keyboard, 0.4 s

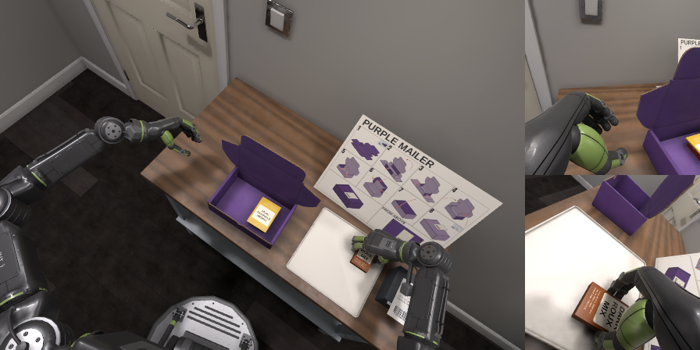R 388 939 174, 0 100 -1, -82 1 57, 53, tips 15 11 125, 24 79 125, 7 79 125, -10 40 59, -21 39 53. L -154 801 460, 65 71 -27, -52 15 -84, 34, tips 15 -22 124, 21 -72 125, 4 -71 125, -12 -72 121, -27 -74 110. Base. Camera 1810, 6 91 42, 100 -7 0

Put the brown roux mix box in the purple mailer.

R> r9 x15 ring 0 1 -1 little 0 1 -2
